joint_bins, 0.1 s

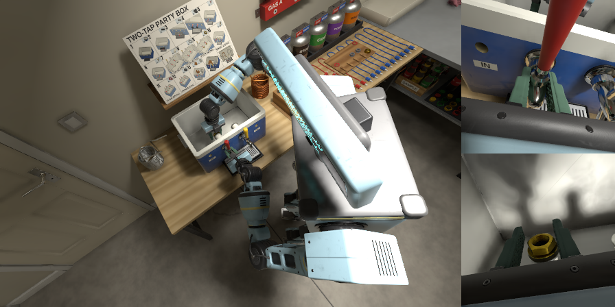R joints 110 56 -118 101 90 -63 -81, 470 -327 145, 8 5 -100, -81 -58 -10, 42. L joints 48 2 -76 101 -2 -47 -138, 387 -218 163, 55 -75 -37, -80 -60 1, 23. Torso joints 502. Base. Camera 207 273 1079, 17 -46 -87, -99 -5 -16

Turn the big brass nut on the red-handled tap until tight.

129 139 123 138 116 154 131 98 128 128 128 128 128 128 128 1 128 128 128 128
